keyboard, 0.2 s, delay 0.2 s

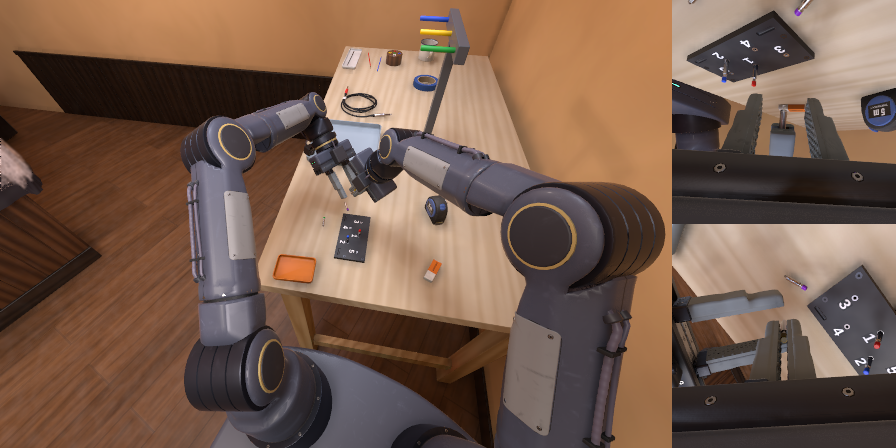R 52 513 514, -33 87 38, 56 50 -66, 5. L 35 532 532, 46 71 -54, 76 0 65, 36. Camera 626, 0 79 62, 100 0 0

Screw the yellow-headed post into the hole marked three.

R> d3 f6 s5 k5 l5 x5 L> a14 r11 w16
